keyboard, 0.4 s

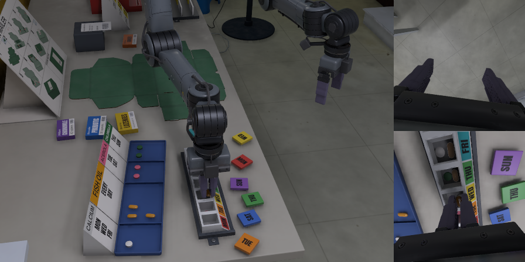R 27 824 888, 0 100 0, 99 0 16, 11. L 379 740 1211, 0 100 0, 61 0 80, 94. Base. Camera 1669, 0 59 81, 100 0 0

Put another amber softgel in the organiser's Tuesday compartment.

R> a9 r4 s3 e7 z15
